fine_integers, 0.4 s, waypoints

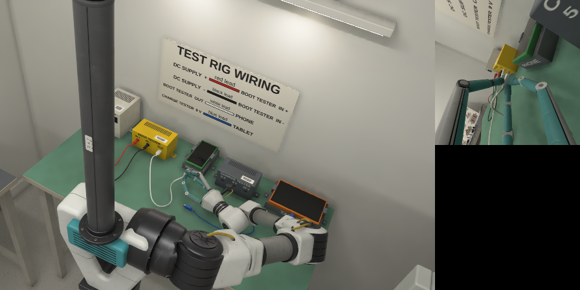R 591 38 55, 49 87 -10, -11 -5 -99, 2, tips 0 -14 198, 5 1 200, -2 2 199. Base. Camera -427 -312 1233, 71 18 -68, 38 -91 16
59063,3845,5471,-16075,4872,-3355,159,0,-1353,19821,524,108,20004,-203,178,19868,0,0,0

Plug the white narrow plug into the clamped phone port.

61762,3737,3939,-16134,4871,-3358,1545,0,98,19309,-1798,-1090,18801,1718,-1019,18863,-2,52,-1
